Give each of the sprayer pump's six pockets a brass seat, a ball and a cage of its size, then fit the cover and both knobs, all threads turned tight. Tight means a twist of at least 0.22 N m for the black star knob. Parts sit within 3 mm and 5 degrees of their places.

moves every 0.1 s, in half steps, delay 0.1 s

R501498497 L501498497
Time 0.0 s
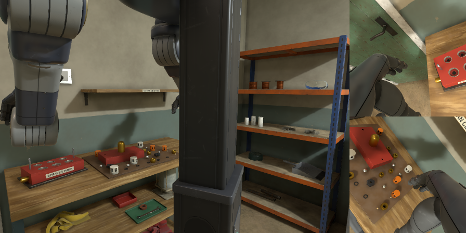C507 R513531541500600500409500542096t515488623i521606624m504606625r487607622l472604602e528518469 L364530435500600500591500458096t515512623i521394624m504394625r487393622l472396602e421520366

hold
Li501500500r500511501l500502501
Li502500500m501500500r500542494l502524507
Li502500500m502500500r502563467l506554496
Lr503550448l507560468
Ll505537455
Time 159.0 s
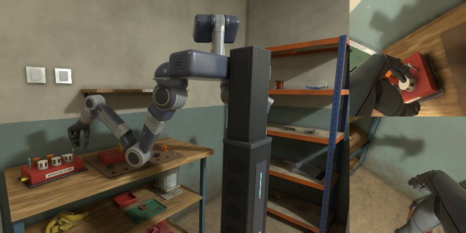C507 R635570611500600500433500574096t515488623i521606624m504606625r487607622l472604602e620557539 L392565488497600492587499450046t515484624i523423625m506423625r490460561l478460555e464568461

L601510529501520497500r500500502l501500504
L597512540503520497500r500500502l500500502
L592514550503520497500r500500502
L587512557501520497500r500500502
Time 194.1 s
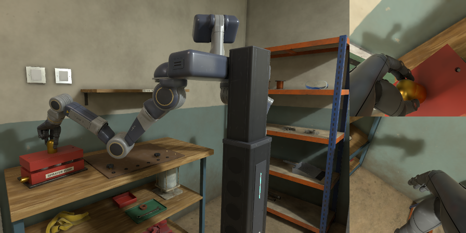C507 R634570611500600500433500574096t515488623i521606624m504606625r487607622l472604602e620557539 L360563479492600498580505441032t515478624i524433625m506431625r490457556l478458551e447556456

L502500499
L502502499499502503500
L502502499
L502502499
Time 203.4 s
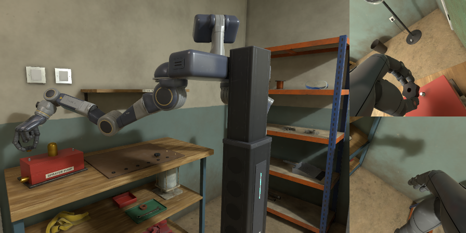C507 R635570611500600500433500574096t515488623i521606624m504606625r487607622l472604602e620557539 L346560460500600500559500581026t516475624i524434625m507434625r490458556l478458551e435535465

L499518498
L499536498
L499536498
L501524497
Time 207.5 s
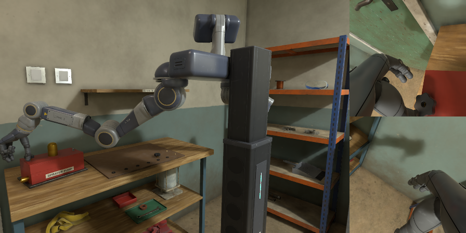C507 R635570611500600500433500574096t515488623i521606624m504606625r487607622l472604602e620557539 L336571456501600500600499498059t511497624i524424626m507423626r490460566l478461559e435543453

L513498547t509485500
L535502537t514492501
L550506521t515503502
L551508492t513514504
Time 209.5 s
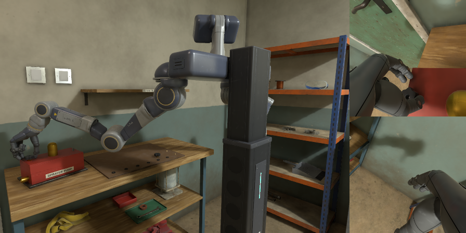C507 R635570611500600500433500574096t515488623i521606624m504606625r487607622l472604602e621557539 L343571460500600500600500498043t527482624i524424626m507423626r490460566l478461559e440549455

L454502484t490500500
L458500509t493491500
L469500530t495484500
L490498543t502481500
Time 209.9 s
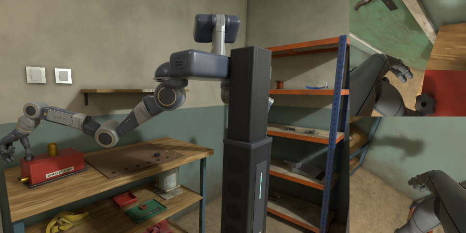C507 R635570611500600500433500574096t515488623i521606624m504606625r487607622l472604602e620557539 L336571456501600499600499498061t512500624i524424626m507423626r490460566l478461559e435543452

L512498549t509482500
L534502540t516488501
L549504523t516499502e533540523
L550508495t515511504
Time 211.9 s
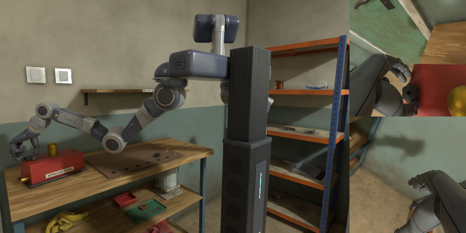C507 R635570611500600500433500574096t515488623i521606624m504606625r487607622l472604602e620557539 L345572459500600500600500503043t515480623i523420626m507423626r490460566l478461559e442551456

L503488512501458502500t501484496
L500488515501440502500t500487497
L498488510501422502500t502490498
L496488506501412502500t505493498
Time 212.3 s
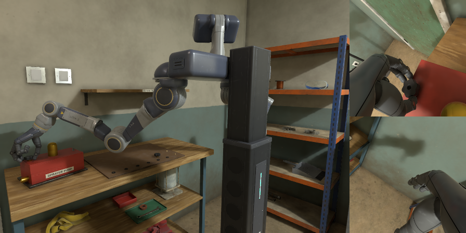C507 R634570611500600500433500574096t515488623i521606624m504606625r487607622l472604602e620557539 L347571459501600500593499537033t513472622i524426625m507423626r490460566l478461559e443550460

L494490502499414503500t507496499i500497500
L496492500499446503500t508499500i500496501
L497492497498480501500t507501501i500496501
Lt505502501
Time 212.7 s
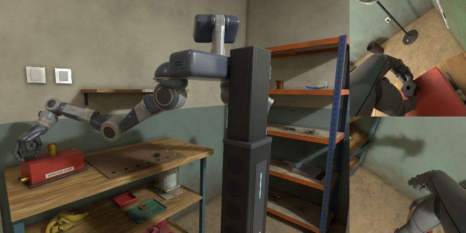C507 R635570611500600500433500574096t515488623i521606624m504606625r487607622l472604602e620557539 L347571461500600500561500580033t515472623i524426625m507423626r490460566l478461559e438540465

Lt503504501
L498498496501504502500t500501501i500505500m500505500
L499500498500528500500t497502501i500506500m500506500
L501500497500548500500i500506500m500506500
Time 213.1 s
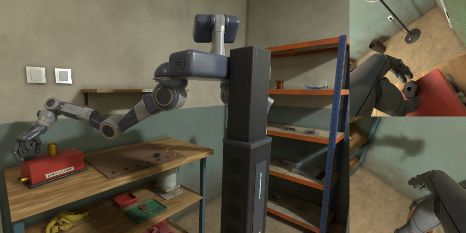C507 R635570611500600500433500574096t515488623i521606624m504606625r487607622l472604602e620557539 L346570460500600500560501580037t519477624i524425626m507424626r490460566l478461559e437539465

L501500497500538500500t497502500i500506500m500506500
Li500506500m500506500
L501500497i499502500m500506500
L502500499t500494499i499504499m500503499r500500499
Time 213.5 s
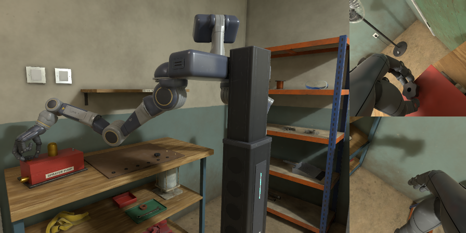C507 R635570611500600500433500574096t515488623i521606624m504606625r487607622l472604602e620557539 L346570460500600499578501563032t515478624i524432626m507432626r490460566l478461559e440545463

Lt502481496i498509497m499508496r500499498l501500498
Lt503468489i498516494m499514493r500500497
Lt504461483i497521492m499519490r500500497l501499497
L502498499500502500500r500500497
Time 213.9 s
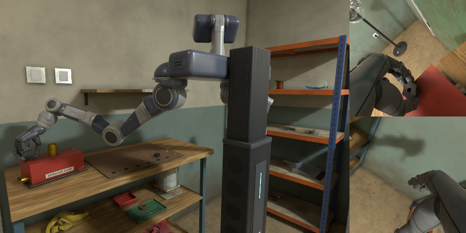C507 R634570611500600500433500574096t515488623i521606624m504606625r487607622l472604602e620557539 L346570460500600499578500563026t515474624i523434625m506433625r490460564l479461558e440545463

L502498499500518500500t505462484i497522492m499520491r500500497l500500498
L502498499502536499500r500500497l500500498
L502498499502544499500t504462483i498523492r500500497l500500498
L502498499500544500500
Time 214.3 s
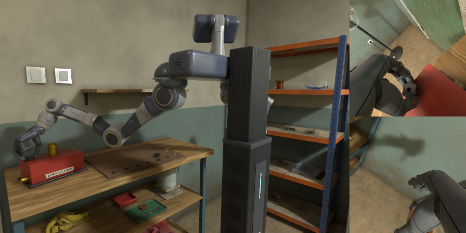C507 R635570611500600500433500574096t515488623i521606624m504606625r487607622l472604602e620557539 L346570460500600500585500552025t516473624i522433625m506434625r490460561l479460555e441547462

L502498499500544500500r500499497l500499498
L502498499500544500500
L502498499501544502500
L502498499501544502500t503462483r499499499l500499499
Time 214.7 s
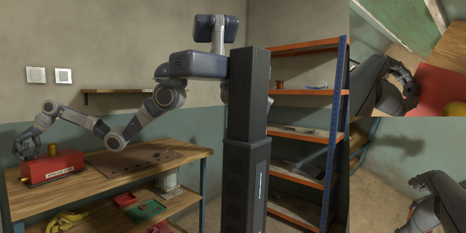C507 R635570611500600500433500574096t515488623i521606624m504606625r487607622l472604602e620557539 L346570460500600500598500522025t516473624i523433626m506434625r491459557l479459552e443550459

L502498499500546500500
L502498499500546500500
L502498499500544500500t502462483r500499499
L502498499500544500500
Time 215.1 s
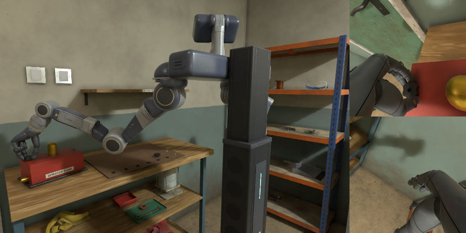C507 R635570611500600500433500574096t515488623i521606624m504606625r487607622l472604602e620557539 L346570460500600500599500488025t517474624i523433626m506434625r490458557l478458551e442551456

L502498499500546500500
L504498498500546500500
L504498498500544500500t498462483m500517492r500499500
L504498498500544500500
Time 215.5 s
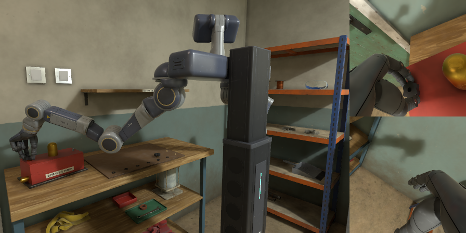C507 R634570611500600500433500574096t515488623i521606624m504606625r487607622l472604602e620557539 L346570460500600500590500457024t519473624i523433626m505436625r490458556l478458551e439549452

L502498499500546500500
L502498499502546499500t495463483
L502498499502546499500
L504498500500544500500t492463483m500516493
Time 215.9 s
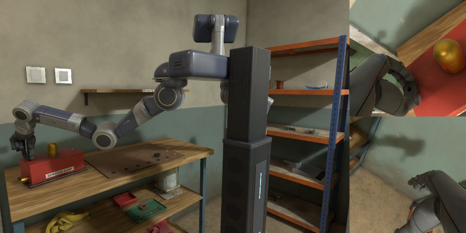C507 R635570611500600500433500574096t515488623i521606624m504606625r487607622l472604602e620557539 L346570460500600500572500430022t522472624i523434626m506436625r490457556l478458551e434543447

L504498500500534500500
L504498498500524500500t489464483m500515493
L504498498500518500500
L502498499500496500500t487464483
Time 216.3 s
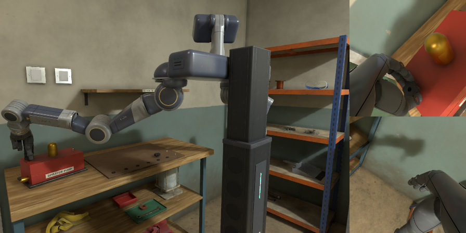C507 R634570611500600500433500574096t515488623i521606624m504606625r487607622l472604602e620557539 L346570460500600500553500415021t524472623i523434626m505437624r490457556l478458551e430536444

hold
hold
Lt487464483
hold
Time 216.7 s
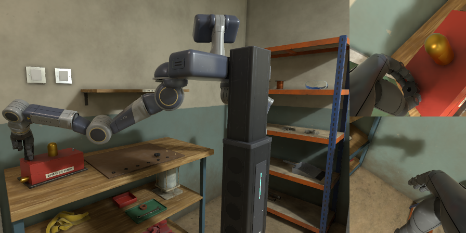C507 R635570611500600500433500574096t515488623i521606624m504606625r487607622l472604602e620557539 L346570460500600500555500416022t522472624i523435625m505437624r490457556l478458551e431537444

Lt493472490i499515495m501511496
L504496498500500500500t496492498i500505499m500503499
L504496498500496500500t500501500i500499500m500499500
L504496498500494500500t499502500i499498500m500498500
L504496498500492500500t499503500i499497500m500497500
L504498498502490499500t499504500i499496500m500496500
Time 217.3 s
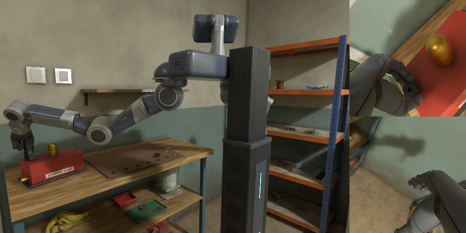C507 R634570611500600500433500574096t515488623i521606624m504606625r487607622l472604602e620557539 L346570460500600500558500418026t523474624i524433626m505434625r490457556l478458551e431539445

L501500497500480500500t496509500i500491500m501489500r500500503l500502504
L501500497500446500500t495507501m501491500r500501504l500501503
L502500499500412500500t495504501i501496500m501495500r500504505l501502504
L502500499500396500500t496501500r500502505l501502503
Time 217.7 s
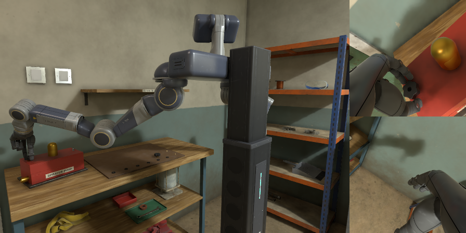C507 R635570611500600500433500574096t515488623i521606624m504606625r487607622l472604602e620557539 L346570460500600500574500433042t519482624i523425626m505425625r490457559l478460554e435544447

L500498500500394500500r500500504l501501503
L500498500500394500500r500499503
L499498498498404501500r500500502l500500502
L499498498498442501500
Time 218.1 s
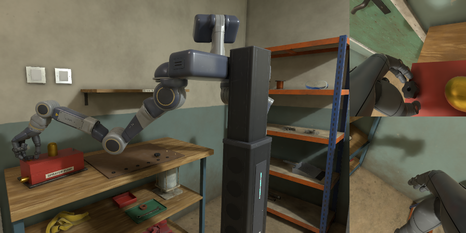C507 R635570611500600500433500574096t515488623i521606624m504606625r487607622l472604602e620557539 L347570460500600501600500504044t515483624i524424626m506424625r490459564l479461558e442551456

L501498497500480500500r500500501
L500500496500496500500r500500501
hold
hold
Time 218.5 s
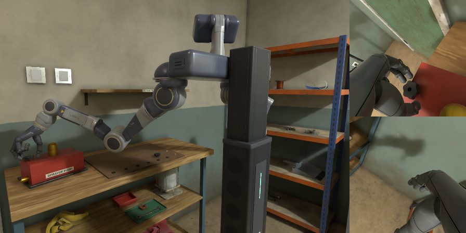C507 R635570611500600500433500574096t515488623i521606624m504606625r487607622l472604602e620557539 L346570460499600501595500530044t515483624i524424626m506424625r490459566l479461559e443550459

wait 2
L502500499
hold
L502502499
hold
L502500499
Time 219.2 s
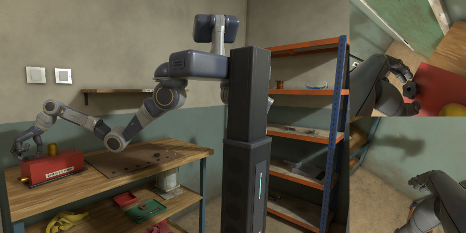C507 R635570611500600500433500574096t515488623i521606624m504606625r487607622l472604602e620557539 L346570460499600500595500530044t515483624i524424626m506424625r490460566l479461559e443550459

Lt500499500i500502499
Lt500495500i500506499m500505500
Li500506500
Lm500505500
Lt500496500i500504500m501505500
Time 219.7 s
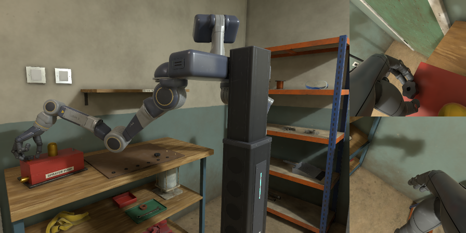C507 R635570611500600500433500574096t515488623i521606624m504606625r487607622l472604602e620557539 L347570460499600500595500530035t515479624i524429625m506428625r490460566l479461559e443551459

Li500503500m501505500
Lt499496500i500501500m500505500
Lt499496500m500499500
Lt500496500
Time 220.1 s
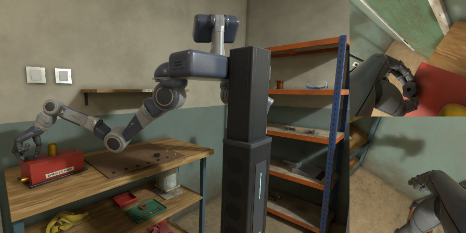C507 R635570611500600500433500574096t515488623i521606624m504606625r487607622l472604602e620557539 L346570460499600500595500530029t515475624i524431626m506432626r490460566l479461559e443551459

Lt501492498i499506499m500506498
Lt502479493i498514496m499515495r500500497l500499498
Lt503473490i498517495m499518493l501499497
Lr500500497
Lt502473490r500500497l501499498
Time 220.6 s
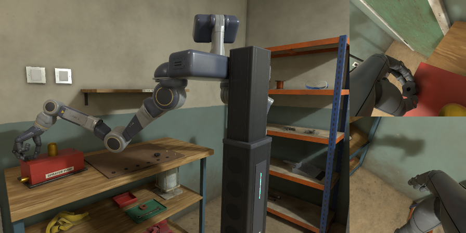C507 R635570611500600500433500574096t515488623i521606624m504606625r487607622l472604602e620557539 L346570460499600500595500530024t515472624i524433625m506433625r490459564l479461557e443551459

Ll500500498
Lr500500497l500500498
Lr500500497l500500498
hold
Lr500499497l500499498
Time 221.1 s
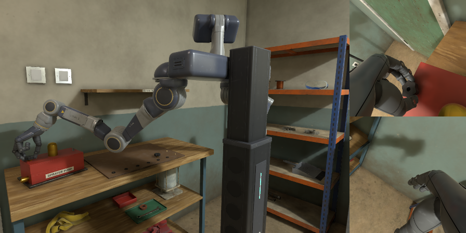C507 R635570611500600500433500574096t515488623i521606624m504606625r487607622l472604602e620557539 L346570460499600500595500530024t516472624i525433625m506433625r491460560l479460554e443551459

hold
hold
L501498497500512500500r499499499l500499499
L501498497500528500500
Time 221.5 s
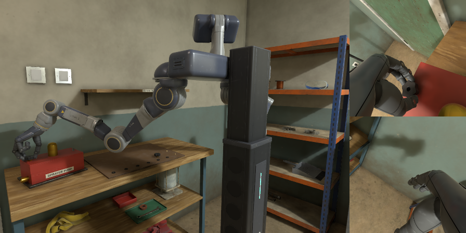C507 R635570611500600500433500574096t515488623i521606624m504606625r487607622l472604602e620557539 L346570460499600500595500530024t516472624i525433625m506433625r491459557l479459552e443551459

L501498497500538500500
L501498497500542500500t500470488i497516495m500518493r500499499
L502498499500544500500t499466485i497519494m500519492
L502498499502544499500t497463483i497521493m500520491
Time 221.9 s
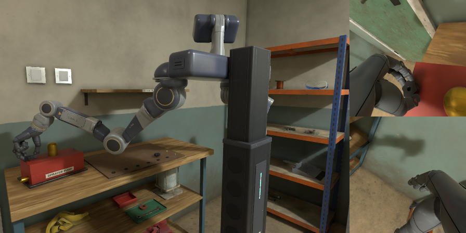C507 R635570611500600500433500574096t515488623i521606624m504606625r487607622l472604602e620557539 L346570460500600500600500505023t521472624i524433625m506434625r490458556l478458551e443552456

L503498501502538499500t494463483
L503498503500526500500t491463483m500518492
L504498505500518500500m500517492
L504498505500518500500t487463482m500516492
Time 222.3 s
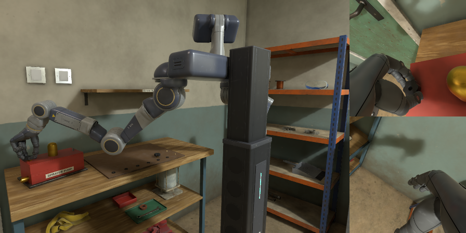C507 R634570611500600500433500574096t515488623i521606624m504606625r487607622l472604602e620557539 L346570459500600500598500481021t527471624i524433625m506437625r490457556l478458551e441551454

L504498505502518499500
L504498505502518499500t485464482
L502498499500496500500
Lt483464482
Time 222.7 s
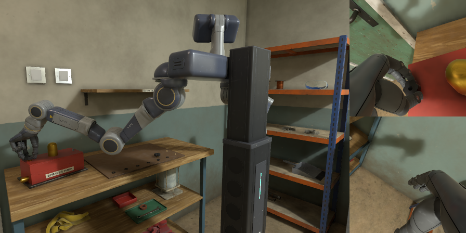C507 R634570611500600500433500574096t515488623i521606624m504606625r487607622l472604602e620557539 L346570459500600500596500471021t527470623i524433625m506437625r490457556l478458551e440550452

hold
hold
hold
Lt492476491i498512496m500510496
L502496499t498496499i500502499m500502499
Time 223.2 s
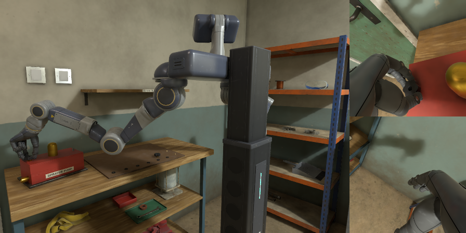C507 R635570611500600500433500574096t515488623i521606624m504606625r487607622l472604602e621557539 L346570459500600500597500476021t525471624i524434625m506436625r490457556l478458551e441551453

L502494499t500501500i500499500m500499500
L503490501t499503500i500498500m500498500
L510468502t498503500i500497500m500496500
L520446502t497506500i500495500m500494500r500501501l500501501
